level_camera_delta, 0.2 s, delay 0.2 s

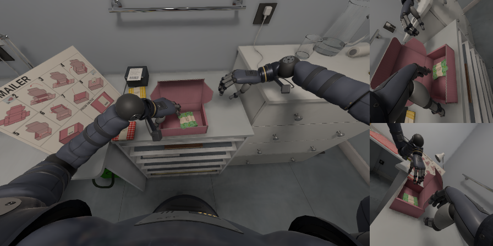R 180 412 437, -44 90 4, -90 -44 8, 35, tips 15 22 124, 21 72 126, 4 72 125, -13 72 121, -28 75 109. L -75 465 342, -11 97 23, -81 5 -59, 96, tips 15 13 123, 21 -104 125, 4 -106 125, -12 -107 122, -28 -104 102. Base. Camera 1354, 0 82 57, 100 0 0

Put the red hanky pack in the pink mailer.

R500500500t500499500m500501500r500500500l500501501 L442505478497469493500t500500500i501498499m500500500r500500500l500499500 B500500500
